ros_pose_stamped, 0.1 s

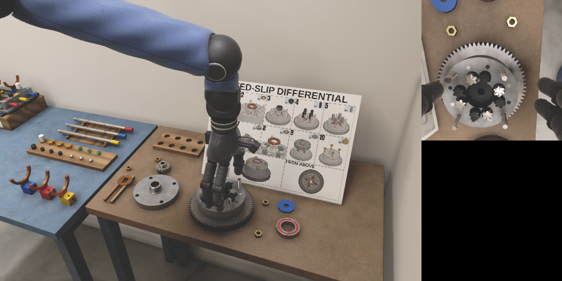R 529 -746 910, 0 0 -100, -76 65 0, 119, tips 0 -74 177, 15 68 178, -15 68 178. Base. Camera -131 -587 1524, 81 -15 -57, -22 -97 -6
pose: {position: {x: 0.5288, y: -0.7460, z: 0.9097}, orientation: {x: -0.417, y: 0.909, z: -0.001, w: 0.001}}
gripper: {position: 0.1193}
thumb: {thumb_x: 0.0000, thumb_y: -0.0738, thumb_z: 0.1771}
index: {index_x: 0.0152, index_y: 0.0675, index_z: 0.1782}
middle: {middle_x: -0.0152, middle_y: 0.0684, middle_z: 0.1784}
base: {forward: 0.0000, left: 0.0000, turn_left: 0.000}

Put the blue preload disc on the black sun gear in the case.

pose: {position: {x: 0.5279, y: -0.7611, z: 0.9059}, orientation: {x: -0.487, y: 0.873, z: 0.000, w: 0.001}}
gripper: {position: 0.1039}
thumb: {thumb_x: 0.0000, thumb_y: -0.0668, thumb_z: 0.1771}
index: {index_x: 0.0152, index_y: 0.0555, index_z: 0.1782}
middle: {middle_x: -0.0152, middle_y: 0.0574, middle_z: 0.1784}
base: {forward: 0.0000, left: 0.0001, turn_left: 0.000}
